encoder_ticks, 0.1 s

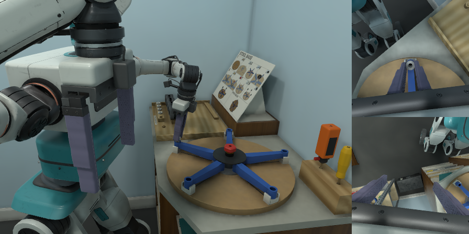R joints 149 70 -108 116 -54 115 -129, 300 -330 1122, 0 0 -100, 0 100 0, 128. L joints 69 62 -69 133 93 -103 60, 288 245 875, -17 3 -99, 18 98 0, 22. Torso joints 317. Base. Camera 481 -667 1350, -20 90 -39, 98 22 0
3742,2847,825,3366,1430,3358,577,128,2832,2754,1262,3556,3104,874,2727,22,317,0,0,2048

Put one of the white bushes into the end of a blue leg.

3742,2847,825,3366,1430,3358,578,128,2824,2753,1257,3553,3094,878,2724,0,317,0,0,2048
